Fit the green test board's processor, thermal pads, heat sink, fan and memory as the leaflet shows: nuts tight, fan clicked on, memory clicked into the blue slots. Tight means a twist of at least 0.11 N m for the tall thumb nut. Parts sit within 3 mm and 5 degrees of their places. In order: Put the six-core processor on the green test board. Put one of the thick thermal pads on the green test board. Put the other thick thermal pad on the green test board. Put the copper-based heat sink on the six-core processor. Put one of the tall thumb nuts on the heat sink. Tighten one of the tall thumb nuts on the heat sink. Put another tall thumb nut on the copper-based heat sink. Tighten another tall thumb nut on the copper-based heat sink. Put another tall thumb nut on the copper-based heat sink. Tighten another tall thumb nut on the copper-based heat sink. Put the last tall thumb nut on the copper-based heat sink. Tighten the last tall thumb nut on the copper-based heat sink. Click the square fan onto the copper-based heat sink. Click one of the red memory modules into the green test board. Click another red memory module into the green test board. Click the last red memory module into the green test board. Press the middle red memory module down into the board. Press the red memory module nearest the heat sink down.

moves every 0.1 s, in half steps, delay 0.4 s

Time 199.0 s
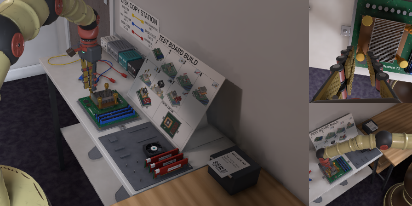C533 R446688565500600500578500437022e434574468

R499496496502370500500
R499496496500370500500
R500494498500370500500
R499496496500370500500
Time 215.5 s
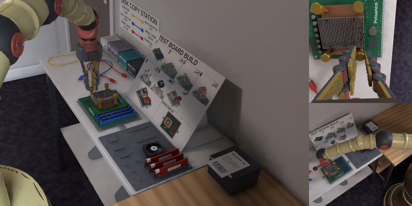C533 R446688564500600500415500448015e434574468

R500496498500536500500
R500496498502546500500
R499496496502544500500
R499494496502530500500
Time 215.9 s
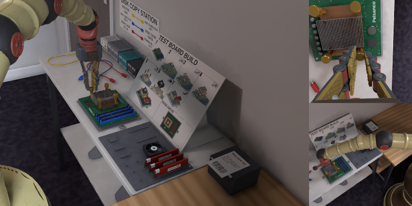C533 R446688564500600501413500452015e434574468

hold
hold
hold
hold
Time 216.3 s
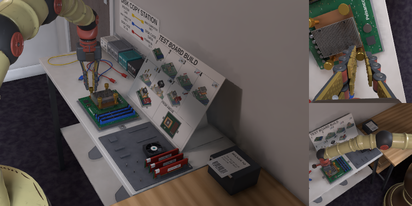C533 R446688565500600501403501475016e434574468

hold
R501492496
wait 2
R501492496500512500500
R501492496500520500500
R499496496500500500500
R499496496
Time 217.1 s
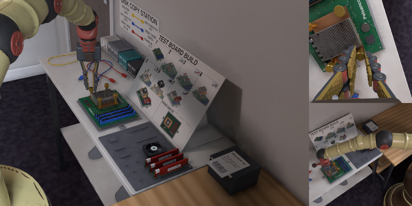C533 R446688565500600501402501481016e434573468

hold
hold
hold
R499496496500498500510
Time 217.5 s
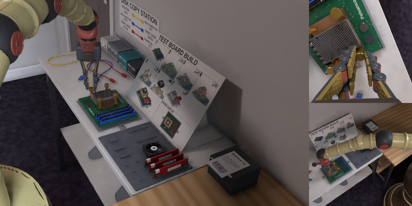C533 R446688564500600501401500487016e434573468

R499496496500498500508
hold
hold
hold
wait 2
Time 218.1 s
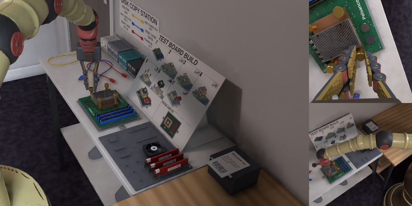C533 R446688564500600501401500483016e434574468

R501488494
R504476491502500500540
R519468475502498500540
R536466454500496500540
R554476433500494500540
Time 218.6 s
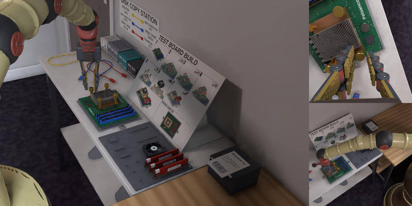C533 R446688564500600501402500483024e434574468

R563490423500494500540
R566502416498494500534
R569506413498492500500
R571506412498492499500
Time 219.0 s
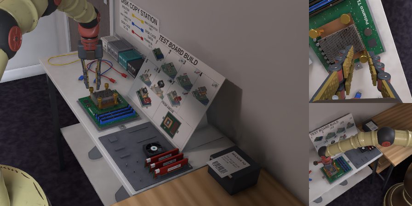C533 R449684560500600501402501481029e435566465

R573506410500492498500
R573504410500492500500
R574504408498492500500
R575504410498492499500
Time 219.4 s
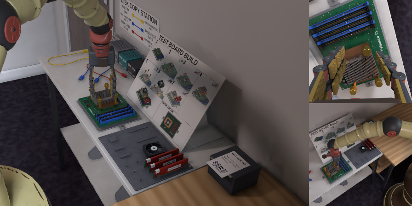C533 R462684545500600501403500477063e443555458

R573506410498492499500
R571506412500492498500
R571506411500492500500
R571506411498492500500
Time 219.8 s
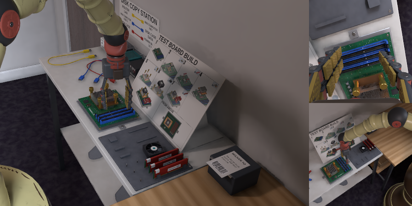C533 R477686527500600502404500471071e451547450

R569506413498492499500
R563504423498492499500
R554504433500494498500
R544506444500496500500
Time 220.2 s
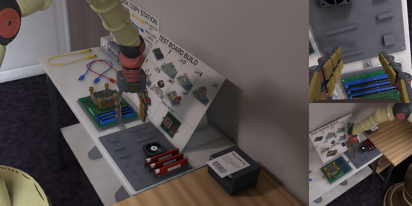C533 R492688510500600501406501465071e459543442

R539510451500496498500
R530512462
R518514473498498499500
R507510488500498500500
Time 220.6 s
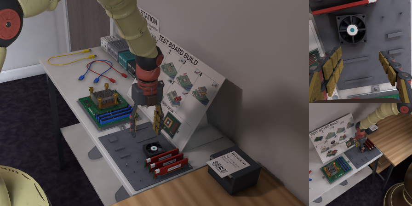C533 R505689494500600501408500461071e467541435

hold
hold
hold
R499496496
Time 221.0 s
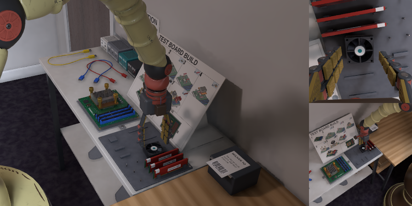C533 R511692487500600500409501459071e471542432

hold
R500498498
hold
R500498498
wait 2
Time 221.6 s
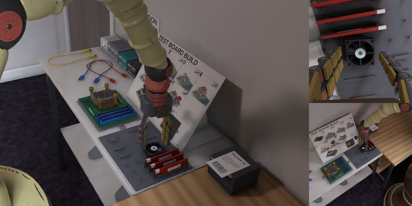C533 R511693486500600501409501458071e472542432

R500504498
R500510498
R499520496
R501522496
R501520496
